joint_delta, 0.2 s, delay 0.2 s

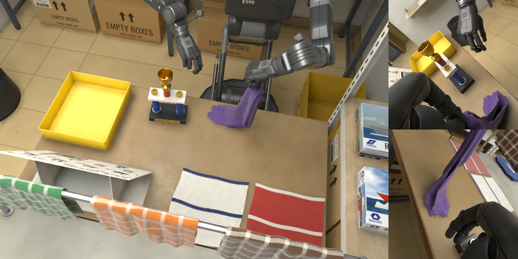R joints 65 88 -71 141 69 -47 22, 335 -238 133, 6 4 -100, 79 61 7, 31, tips 15 24 124, 24 70 125, 6 70 125, -10 40 66, -22 39 60. L joints 76 2 -28 64 76 -109 -49, 514 -5 273, -1 -4 -100, 21 98 -4, 0, tips 16 -40 125, 23 -45 124, 6 -49 126, -10 -43 56, -22 -42 51. Torso joints 295. Base. Camera 1293 -112 1173, -53 -7 -84, -14 99 1

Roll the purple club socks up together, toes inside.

R498500499499498501500501t500500500i500500500m500501500r500499500l500500501 L521533430458534558483500t504465482i496512494m498518489r500500500l500500500 T501 B500500500
